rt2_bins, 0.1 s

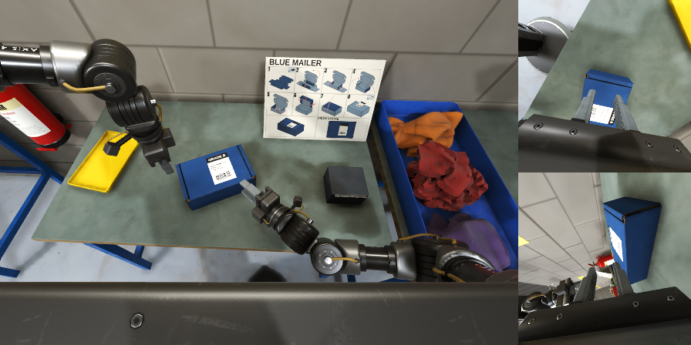R 445 40 138, 72 68 -17, -16 -7 -98, 30. L 481 257 212, 0 0 -100, 92 39 0, 34. Base. Head 0 58. Camera 119 0 748, 53 0 -85, 0 -100 0

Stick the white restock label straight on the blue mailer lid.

1 128 128 128 128 128 128 185 128 128 128 128 128 128 177 128 128 128 128 128
